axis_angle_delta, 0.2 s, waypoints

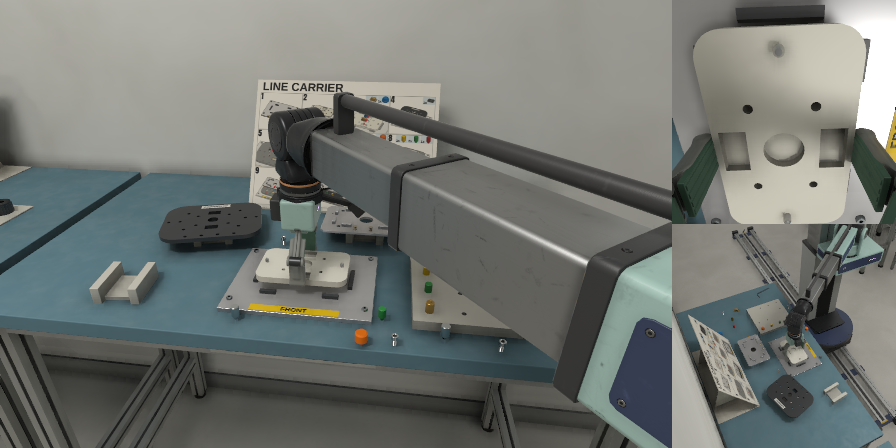R 522 -620 881, 0 0 -100, -1 100 0, 89. Base. Camera 385 -22 1279, 12 -88 -46, -99 -14 0

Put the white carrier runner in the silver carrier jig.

position: 0.0 0.0 -0.2; gripper: 7.9
base: 0.0 0.0 0.0
